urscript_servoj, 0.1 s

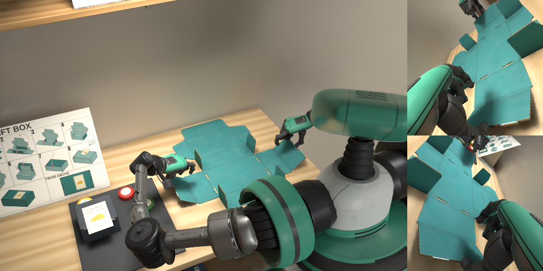R joints 45 51 -43 88 101 -58 -63, 535 -193 922, 18 19 -97, 27 94 23, 44, tips 14 6 118, 15 86 118, 6 44 75, -10 40 67, -21 39 60. L joints 53 57 -54 81 114 -58 -75, 540 239 921, 18 -20 -96, -23 94 -23, 44, tips 14 -6 118, 15 -86 119, 6 -44 74, -10 -40 66, -21 -39 59. Torso joints 299. Base. Camera -448 554 1912, 73 -30 -61, -41 -91 -4
servoj([0.7782, 0.8977, -0.7466, 1.5299, 1.7601, -1.0201, -1.1026]) # right
rq_move(139) # right
set_thumb([0.014, 0.006, 0.118]) # right
set_index([0.015, 0.086, 0.118]) # right
set_middle([0.006, 0.044, 0.075]) # right
set_ring([-0.010, 0.040, 0.067]) # right
set_little([-0.021, 0.039, 0.060]) # right
servoj([0.9190, 0.9976, -0.9345, 1.4206, 1.9948, -1.0191, -1.3013]) # left
rq_move(138) # left
set_thumb([0.014, -0.006, 0.118]) # left
set_index([0.015, -0.086, 0.119]) # left
set_middle([0.006, -0.044, 0.074]) # left
set_ring([-0.010, -0.040, 0.066]) # left
set_little([-0.021, -0.039, 0.059]) # left
set_torso([0.299])
set_base([0.000, 0.000, 0.0000])

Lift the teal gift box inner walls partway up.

servoj([0.7878, 0.8846, -0.7539, 1.5298, 1.7561, -1.0234, -1.0834]) # right
rq_move(183) # right
set_thumb([0.017, 0.013, 0.116]) # right
set_middle([0.006, 0.043, 0.075]) # right
set_ring([-0.011, 0.040, 0.066]) # right
set_little([-0.021, 0.039, 0.059]) # right
servoj([0.9191, 0.9902, -0.9371, 1.4293, 1.9923, -1.0119, -1.2865]) # left
rq_move(178) # left
set_thumb([0.017, -0.012, 0.116]) # left
set_ring([-0.010, -0.039, 0.066]) # left
